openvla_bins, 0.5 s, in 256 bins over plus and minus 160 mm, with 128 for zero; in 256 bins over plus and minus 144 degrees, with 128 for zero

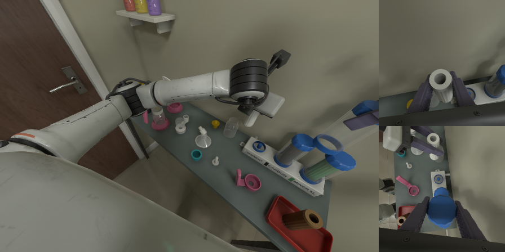R 382 -20 283, -19 41 89, 83 -42 38, 58. L 240 -65 453, 52 6 85, 71 53 -47, 39. Base. Camera 507, 0 -66 -75

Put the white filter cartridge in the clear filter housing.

128 128 128 128 128 128 95 179 178 131 128 134 135 58 128 128 128
